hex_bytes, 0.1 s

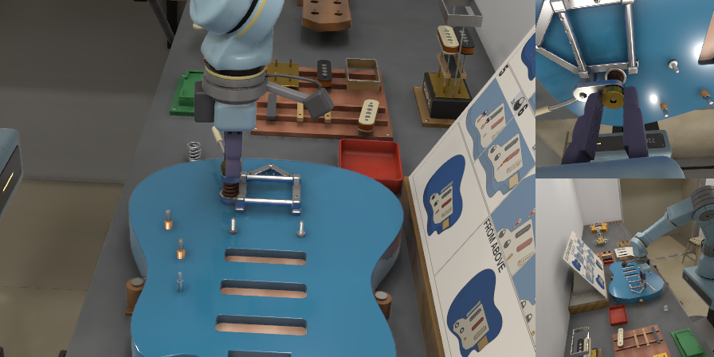R -21 486 869, 0 100 0, 8 0 -100, 22. Base. Camera 583, 2 50 87, 100 -4 0

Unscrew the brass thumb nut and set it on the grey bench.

81C7FD7F38117FC52CCF2800800800
